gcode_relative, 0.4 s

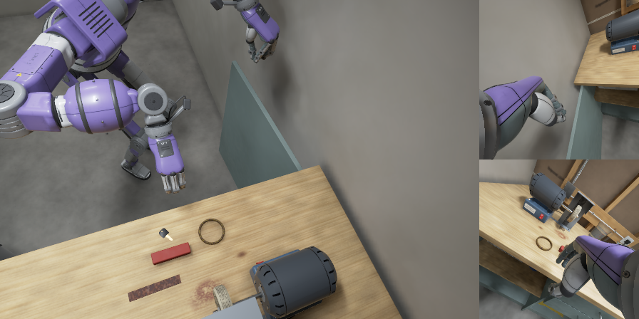R 482 -393 946, 5 -6 -100, 70 -71 8, 47, tips 15 16 124, 21 78 126, 4 78 126, -13 78 121. L 542 -42 1117, 0 0 -100, -100 0 0, 0, tips 14 -39 125, 21 -49 125, 4 -50 125, -12 -51 122. Camera 693 -691 1712, -9 49 -87, 90 41 13

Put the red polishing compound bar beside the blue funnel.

T1 G91 G1 X41.9 Y-84.4 Z15.1 A0.4 B0.4 C-0.6 S46.6
